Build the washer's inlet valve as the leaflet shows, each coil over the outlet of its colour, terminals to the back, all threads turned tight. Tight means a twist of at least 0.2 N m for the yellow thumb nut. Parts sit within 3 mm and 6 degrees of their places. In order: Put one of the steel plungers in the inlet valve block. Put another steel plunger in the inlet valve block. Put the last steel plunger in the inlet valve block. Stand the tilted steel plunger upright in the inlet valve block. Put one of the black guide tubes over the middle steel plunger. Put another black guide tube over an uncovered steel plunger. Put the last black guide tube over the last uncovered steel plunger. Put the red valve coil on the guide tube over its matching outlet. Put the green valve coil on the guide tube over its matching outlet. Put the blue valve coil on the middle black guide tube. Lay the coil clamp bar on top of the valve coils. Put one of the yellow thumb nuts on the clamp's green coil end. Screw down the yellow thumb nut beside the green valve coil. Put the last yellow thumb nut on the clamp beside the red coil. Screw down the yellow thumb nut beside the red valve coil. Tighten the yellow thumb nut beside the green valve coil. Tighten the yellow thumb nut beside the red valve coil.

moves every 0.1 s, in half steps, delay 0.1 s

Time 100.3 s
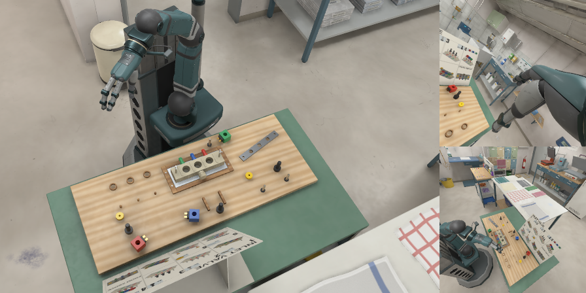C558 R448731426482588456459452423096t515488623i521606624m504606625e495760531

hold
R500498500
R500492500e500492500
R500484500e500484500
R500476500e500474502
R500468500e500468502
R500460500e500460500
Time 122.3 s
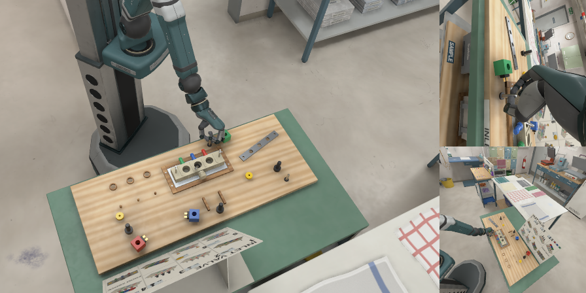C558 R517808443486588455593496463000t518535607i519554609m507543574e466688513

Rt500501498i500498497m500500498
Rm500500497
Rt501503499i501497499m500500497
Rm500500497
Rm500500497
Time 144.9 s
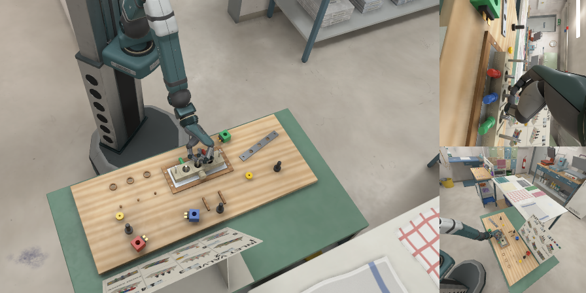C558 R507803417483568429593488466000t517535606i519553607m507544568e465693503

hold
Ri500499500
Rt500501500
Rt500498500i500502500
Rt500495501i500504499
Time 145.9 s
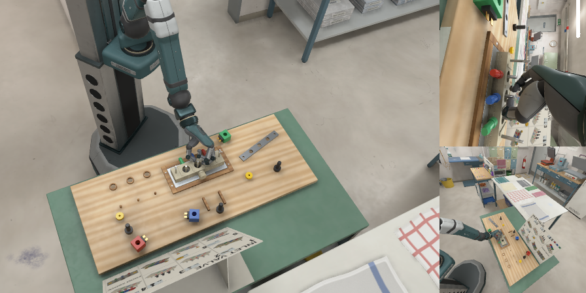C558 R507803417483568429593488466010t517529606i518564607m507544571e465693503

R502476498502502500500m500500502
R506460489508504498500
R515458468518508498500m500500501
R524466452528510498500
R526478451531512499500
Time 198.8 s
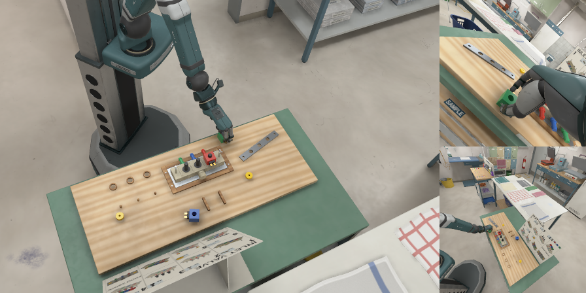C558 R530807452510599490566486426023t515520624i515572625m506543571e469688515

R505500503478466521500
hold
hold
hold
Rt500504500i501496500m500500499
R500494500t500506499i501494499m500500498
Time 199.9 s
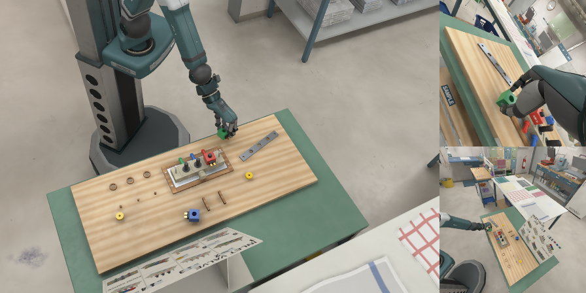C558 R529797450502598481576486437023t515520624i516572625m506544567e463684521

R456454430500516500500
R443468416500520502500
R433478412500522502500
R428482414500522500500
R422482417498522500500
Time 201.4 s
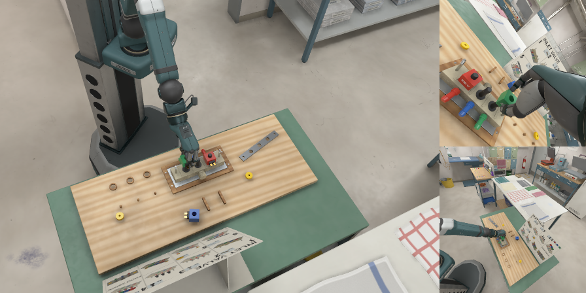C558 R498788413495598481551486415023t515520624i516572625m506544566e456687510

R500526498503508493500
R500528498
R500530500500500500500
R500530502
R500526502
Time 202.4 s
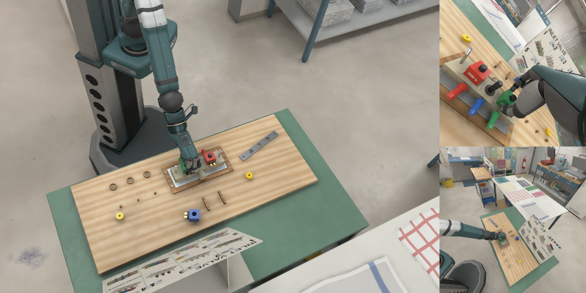C558 R498799413498599483546486413023t515520624i515572625m506544566e458690504

R500500500496490509500t500504500i500495500
R500500502495492507500m500500501
R502500502498496502500i500496500
Rt500503499m500499502
hold
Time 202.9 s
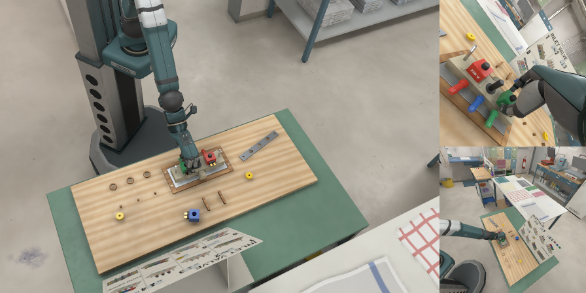C558 R498799413495598481552486415023t515520625i515572626m506544567e458690505

Rt500502500i500497500m500500501
Rt500501500i500499500m500501500
Rt500499500i500501500m500501499
Rt500497500i500504500
Rt500495500i500506500
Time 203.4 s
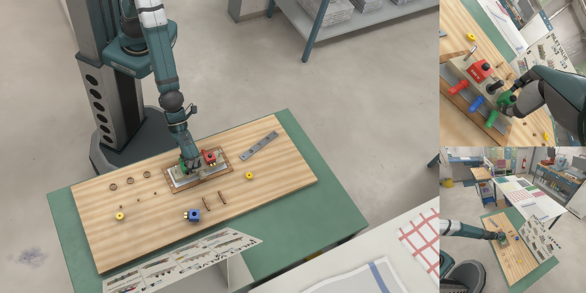C558 R498799413495598481552486415025t515519624i515573626m506544567e458690505

Rt500495500i500509499m500499503
Rt500497500i500506499m500499505
Ri500502500m500499505
R500496500i500499500m500500504
R500472498
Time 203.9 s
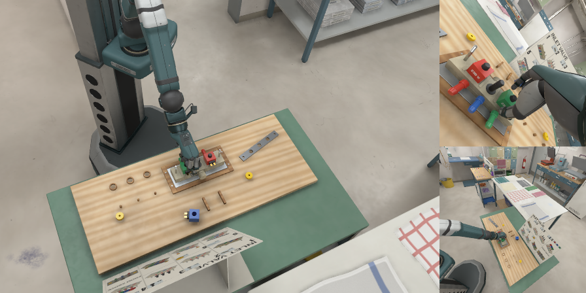C558 R498799413495598481552486415033t515514624i515581625m506543572e458690505

R499446494500502498500t500502500
R502434479503510493500t500504500i500498500m500500499
R507444459507518486500t500501500i500499500m500500501
R511474430511530475500m500500501
R513504411512538469500
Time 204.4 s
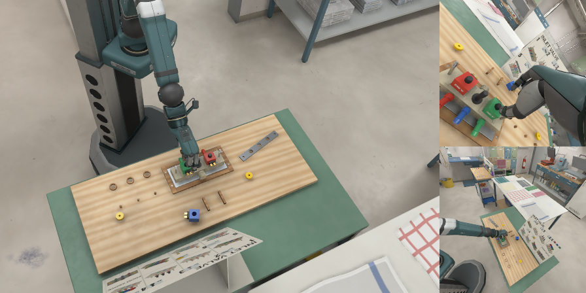C558 R499786407501599484543485411030t515516624i515579625m506543574e457689505

R513522403511542465500
R511528403511542465500
R509532402511542465500
R508534406511540465500
R506538425508534472500
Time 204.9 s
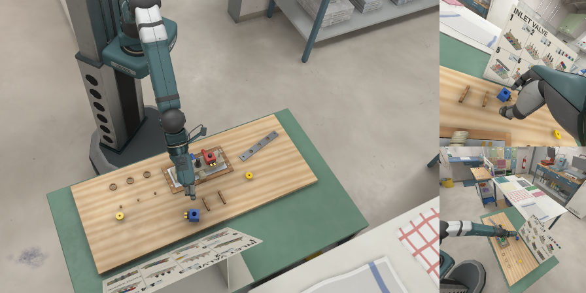C558 R504792382526596491503490401031t515516624i515579625m506544574e461704487

R503536450504522481500
R500524473500512490500
hold
hold
hold
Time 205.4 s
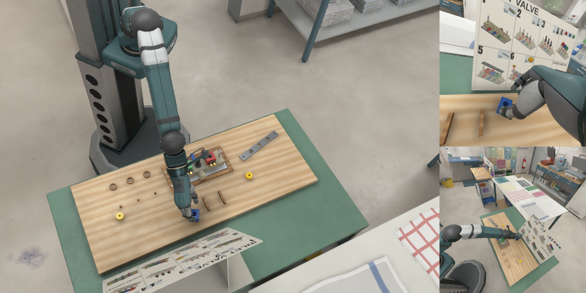C558 R505798373537592489487493401031t515516624i515579625m506544574e462710481

R500500500500500500500
R500504500i500499500
R500522502t500503500i500497500m500500498
R500540502t501500500i500499500m499500500
R500546500t500503500i500497500m500500499
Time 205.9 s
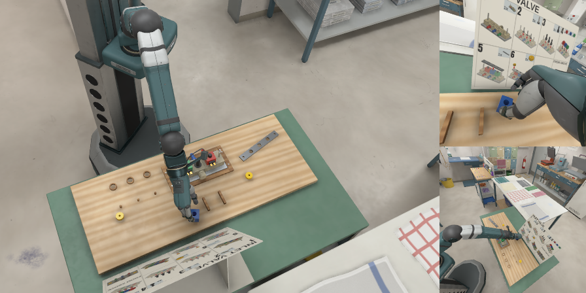C558 R505802373537592489487493401028t515517624i515577625m506544573e463712480

R500540500t500504500i500495500m500500501
R500524500
Rt500504500i500495500
Rt500504500i500495500
Rt500504500i500495500
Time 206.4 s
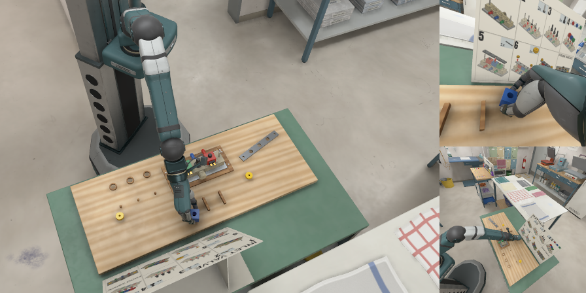C558 R505808373537592489488493401020t515522624i515571625m506543574e463714478

Rt500504500i500495500
Rt500501500i500498500
Rt500502499i501498499m500500498
R500500500501496504500m500500497
R504498499501478522500t500504499i500496499
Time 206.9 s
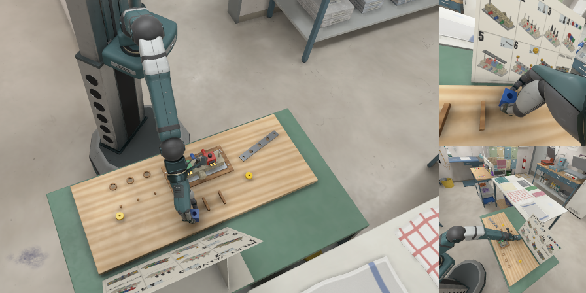C558 R505808373536593490488493401019t515522624i516569625m506544573e463714478

R508498498499456543500m500500498
R510496498495442552500
R510498500491438551500
R509500504484438549500
R508500507480438547500
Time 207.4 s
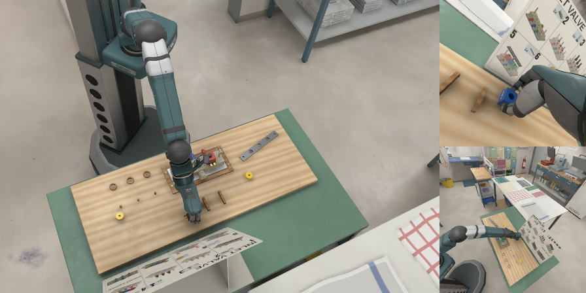C558 R505808373498600491539493408018t515523624i515569625m506544571e466717477

R508500507473440545500
R506502507466442542500
R504504509460444542500
R503504512457452538500t500503500
R502502508470470523500t500501500i500499500
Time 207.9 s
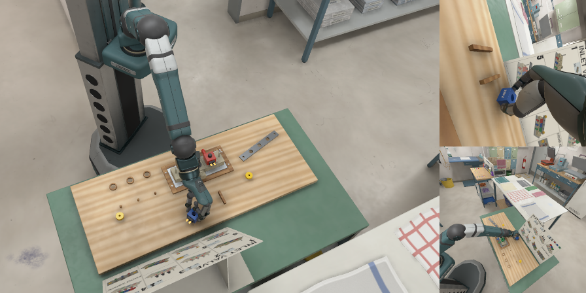C558 R506808374474585454581493441018t515523624i515569625m506544571e467713480

Rt500499500i500501500
Rt500497500i500503500
Rt500495500i500505500
R500500500500500500500t500489500i500512500m500500502
Rt500491500
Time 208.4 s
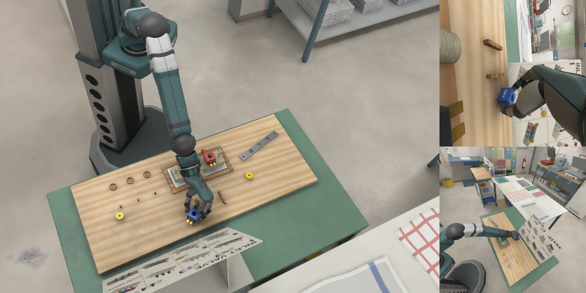C558 R506808374473581448584493446027t515517624i515575625m506543571e467713480

Rm500500503
hold
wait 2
R500498500
R500494500503504497500
R499490494523522483500
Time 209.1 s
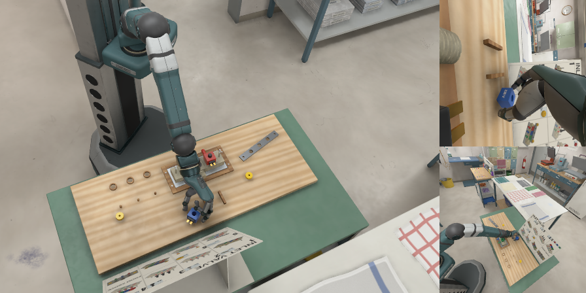C558 R506807374474582449583493445037t515511624i515582625m506543574e467713481

R496486491542544466500
R495488489545558455500
R494494491539564453500
R492498492530568450500
R490500494523568448500
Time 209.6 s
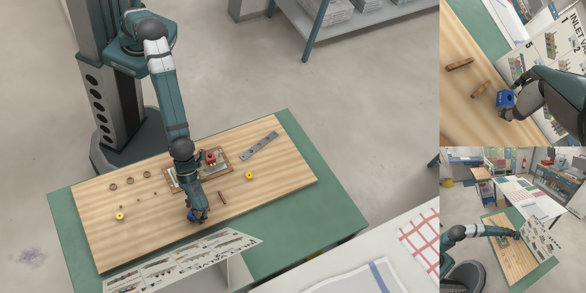C558 R505806373495599490543493410037t515511624i515582625m506543574e466716477

R491500496517568445500
R489500498509568441500
R488504501501566438500
R489506505494562434500
R491506506485554432500
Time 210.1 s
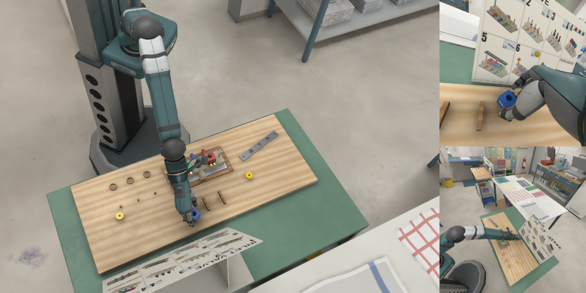C558 R505806373542589485481493402037t515511624i515582625m506543574e463713479

R491506506479546433500
R493504506484526456500
R497502503494510483500
hold
hold
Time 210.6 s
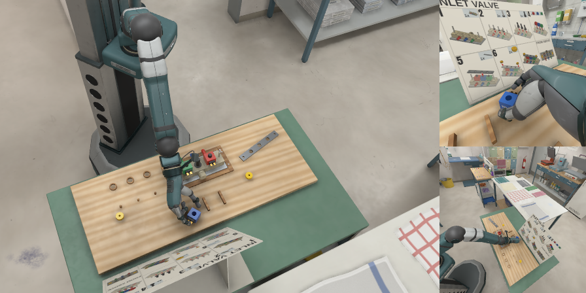C558 R504806373563570466458493410037t515511624i515582625m506543574e462713479

R498506500489500496500t500506500i500495500
R498512500480500494500
R498512502485500495500t500502500i500499500
R500508500t500503500i500498500m500500499
Rt500503500i500495500m500500501
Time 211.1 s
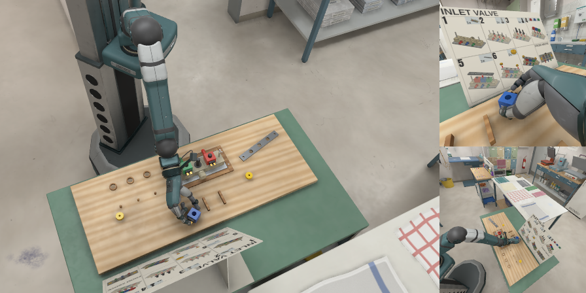C558 R504807373565564459457486411031t515516624i515579625m506543574e463715477

R500508502502500500500t500504500i500495500
R500506500t500504500i500495500m500500501
Rt500504500i500495500
Rt500504500i500499500
R487506495t500504500i500501500
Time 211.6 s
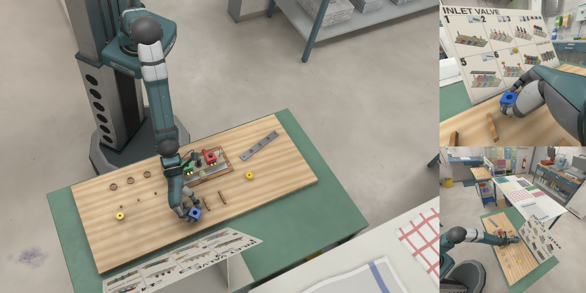C558 R508807374566565462459488409022t515521624i515572626m506543575e464714478

R469510490t500501500i500497500m500500499
R464508487494504501500m500500497
R466504485503494522500t500501499i500495499
R481500488511482543500t499503499m500500497
R492498490516470556500
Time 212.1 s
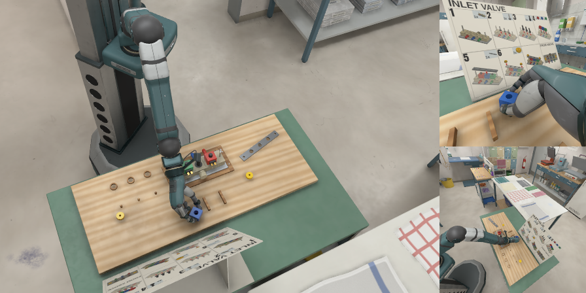C558 R505808373557576469467486407022t516520624i515571625m506543571e463714478

R498498492513464557500i500497500
R503498493508460556500
R507498496503456553500
R510500500499452551500
R510500500494452548500
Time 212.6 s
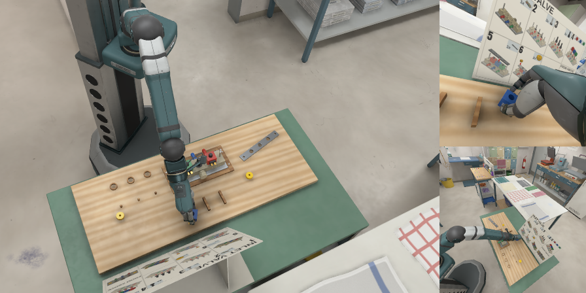C558 R504807372520597488510485402022t515521624i515572626m506543570e464715478

R509500502490450547500
R509502502487454542500
R507502503492470526500
R504502501496488511500
hold
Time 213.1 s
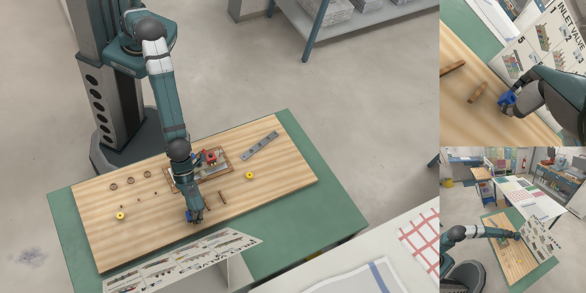C558 R505807372496598483544486411022t515521624i515572626m506543570e465715478

hold
Rt500505500i501494499
R500498502t500506500i501493499m500500498
R503482514m500500497
R506466529500498500500i501494499
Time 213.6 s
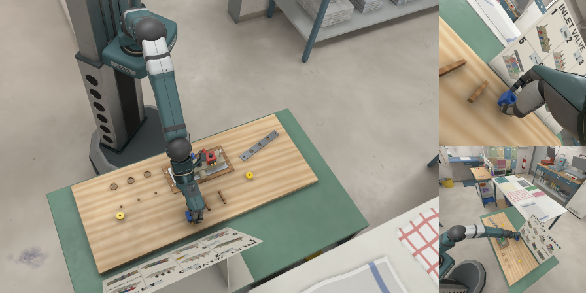C558 R505806373496598483545486412022t515521625i515572626m506543569e465714479

R511454557500496500500t500505499i500495499
R511456579500494500500
R512460592500494500500
R511462594502492500500
R509460596502492500500
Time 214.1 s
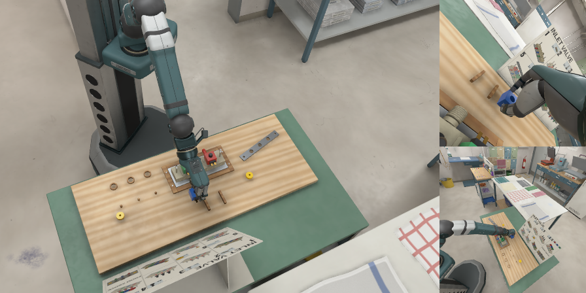C558 R508796393497598482549486414022t515521625i515572626m506543567e463699493

R509460594500492500500t501506499i501495499
R506460593500494500500i501494499m500501500
R503466587502494500500t500507499m500501499
R501482569502494500500
R501496549m500500499
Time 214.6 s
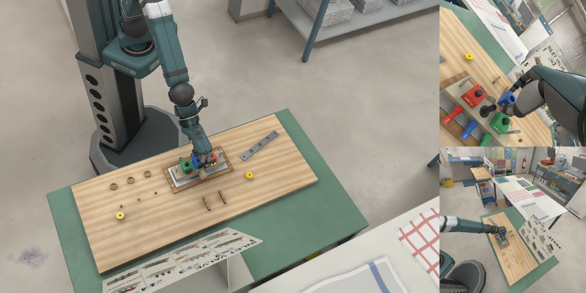C558 R508787415499598482554485417022t515521625i515572625m506544567e459687510

R501504524
R502502508
hold
hold
R500506502498506492500
R500516502497512486500
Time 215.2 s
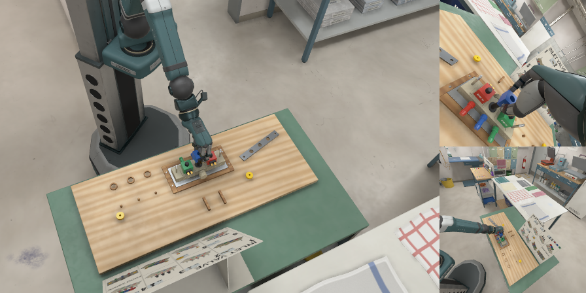C558 R509788419499598482555485418022t515521624i515572625m506544566e458686512

R500524502497510488500
R500528500
R500532500
R500532500
R500528500
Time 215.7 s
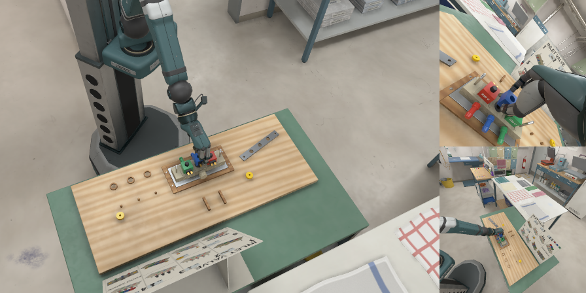C558 R509795419505598481549481415022t515521624i515572625m506544566e460688508

R500522500
hold
hold
hold
R500500500t501505499i501495499
Rt500502500i500498500
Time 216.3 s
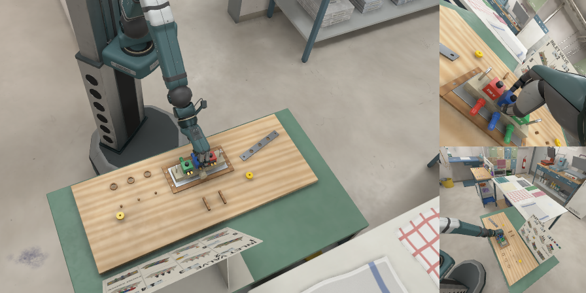C558 R509799419505598481549481415022t515521624i515572625m506544566e461690507

Rt500499500i500501500
Rt500497500i500503500
Rt500495500i500505500
Rt500494500i500507500m500500504
Rt500496500i500505500m500500506
Rm500500506
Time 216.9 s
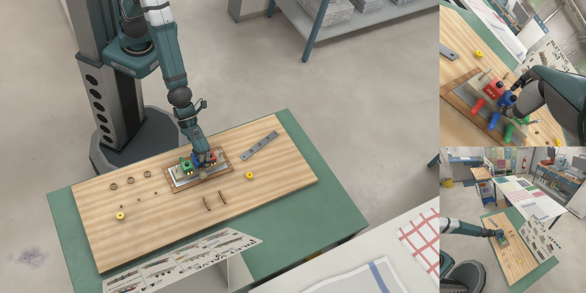C558 R509799419505598481549481415031t515515625i515578626m506544568e461690507

Rm500500504
hold
R500498502
R507484505500498500500m500500501
R516470509500496500500
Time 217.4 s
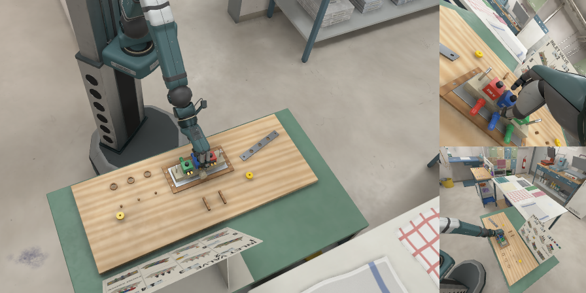C558 R509797419505598481550481415033t515514625i515580626m506544574e461689508

R532468515500492500500
R546474523500490500500
R544492521500490500500
R530506516500494500500
R514508509
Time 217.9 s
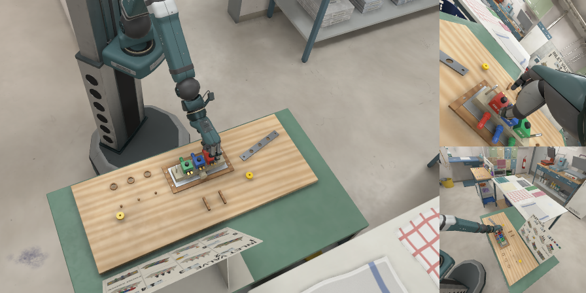C558 R518793423506598481555481419033t515514625i515580626m506544574e462688511

hold
R502500502
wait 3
Ri500501500
Rt500494501i500508501
Rt500485501i500517501
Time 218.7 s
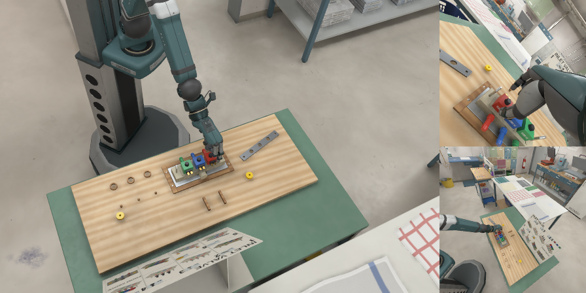C558 R519794424506598481556481419033t515514625i515580626m506544574e462688511

Rt500478499i500521499
Rt501481498i501517497
Rt501488497
hold
hold
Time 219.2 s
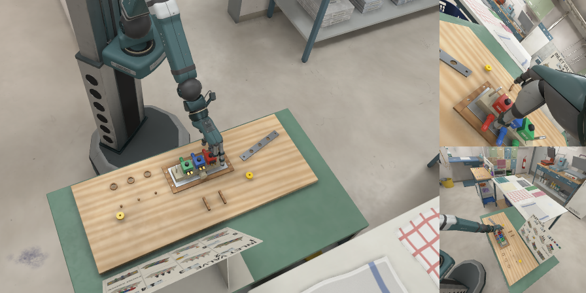C558 R519794424506598481556481419070t515489623i516605624m506544574e462688511

hold
hold
R522496505502498500500t499511502i499494502
R544494515506496499500t500517500i500488502
R571502525510494498500t500517497i500489501
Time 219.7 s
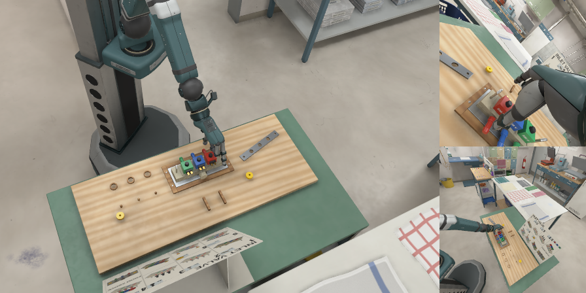C558 R523793425507598483557482420060t515497624i515600626m506544574e464688511

R587512532511492495500t500513491i500488497
R596518538514492497500t501512484i500490491
R598520544514492497500t501510486i501487482
R597518548514492497500t500505492i501489486
R594518553512492497500t500503497i500496492
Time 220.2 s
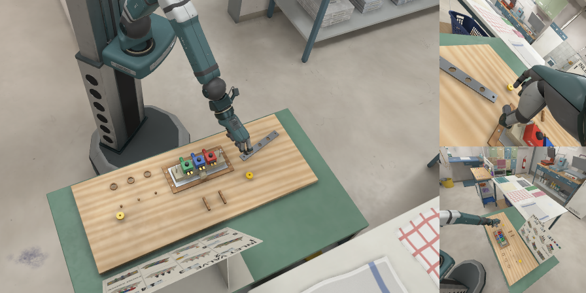C558 R547797435510599495562490422029t516516607i516578610m506544574e474693509

R592518555512492499500t500503499i500497498
R584518555512492499500t500504499i500499499m500500499
R565524545510494500500t500504499i500497499m500500497
R541528530t500501500i500499500m499500500
R520520516t500501500i500497500m500500499
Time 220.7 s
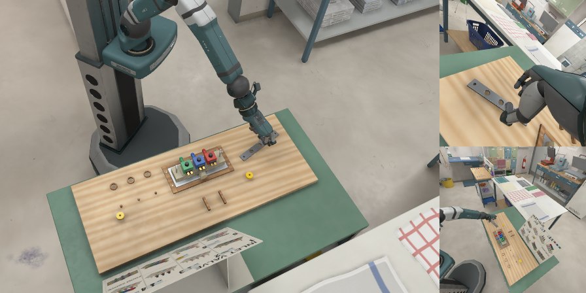C558 R565803447510599505566497425024t516521606i516575607m506544573e484698509

Rt500499500i500500501m500500502
hold
R500498502500500500500i500501500
hold
R500504500t500499500i500499499
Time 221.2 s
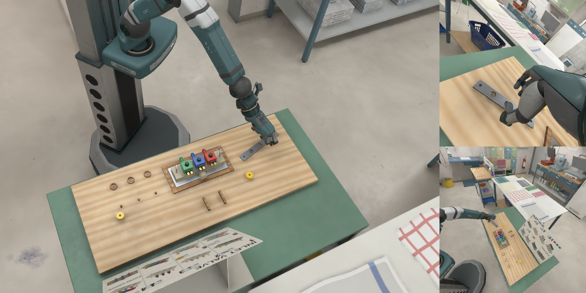C558 R566804448511599505567497426024t516520606i516574608m506544574e485699509

R500524500t500502500i500497499m500500499
R502544500t500499500i500499500m500499500
R502552502t500502500i500498500m500500499
R502546502t500500501i500501500m500500501
R500528500i500501500
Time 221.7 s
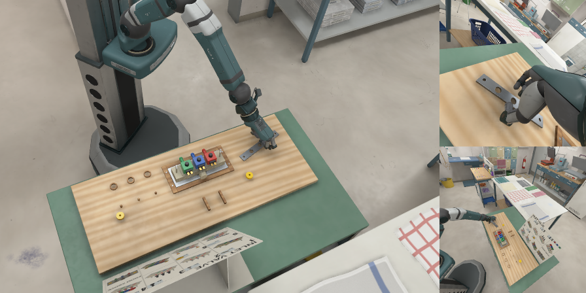C558 R566814448511599505567497426022t516521606i517572607m506543574e488703506

hold
R498502500
Rt501506500i501495501
hold
Ri500495500
Ri500495500
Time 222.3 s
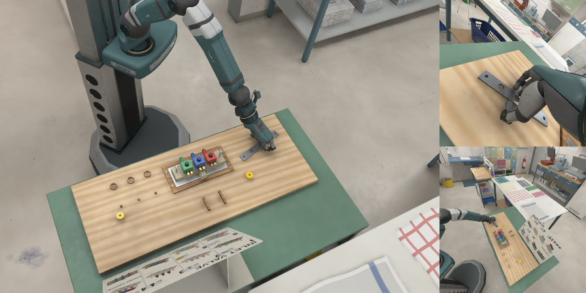C558 R566815448511599505567497426017t517525607i517569608m506544575e489704506

Ri501495500
Rt500501500i501495500
Rt500503500i501495500
Rt500499499i500499499m500500499
Rt500503499i500497498m500500498
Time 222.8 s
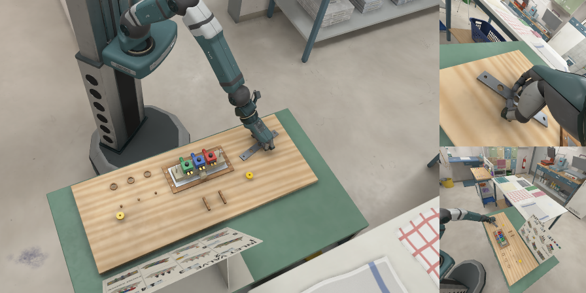C558 R566815448511599505567497426013t518526606i518564608m506544574e489704506

Rt500506497i501494496m500500497
Rt500508497i501492496m500500497
Rm500500497
Rt500508497i501490496m500500497
Ri502490496m500500497
Rm500500497
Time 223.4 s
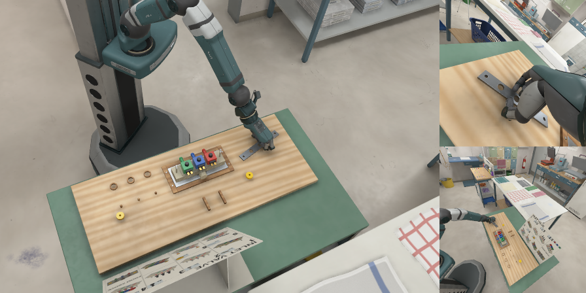C558 R566815448511599505567497426011t518528607i517564608m506544569e489704506

hold
R500500500495490505500m500500497
R502500500488480511500
R502500500487476513500m500500497
R502500500486476511500
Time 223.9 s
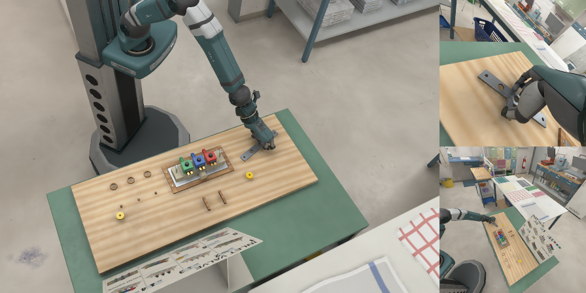C558 R566814448506600501573497432011t518528607i518564608m506544565e489704506

R500492500492484508500
R500482500497494503500m500501499
R500474500
R500472500
R500458500
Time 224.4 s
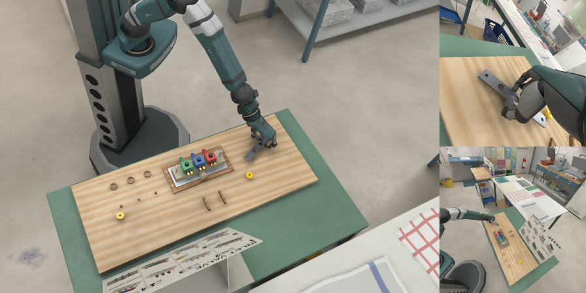C558 R566811448501600496579497439012t518528607i518564608m506545563e488702507

R498442498
R488434490500502500500
R473436479500506500500
R453446463502512500500
R434458451502516500500
